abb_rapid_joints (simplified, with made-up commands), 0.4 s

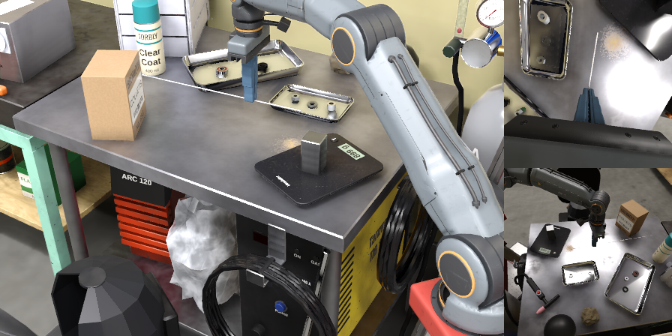R joints 77 47 53 0 79 -33, 259 -740 74, 1 -1 -100, 69 72 0, 2. Torso joints 474. Camera 679 710 916, -23 -79 -57, -95 30 -3
MoveAbsJ [77.1,47.3,53.2,0.4,78.9,-33.3], v10, fine, tool0;
g_MoveTo 1.6;
Set_torso [474.5];

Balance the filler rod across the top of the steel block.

MoveAbsJ [80.5,32.8,75.7,0.3,71.3,-36.7], v300, fine, tool0;
g_MoveTo 0.0;
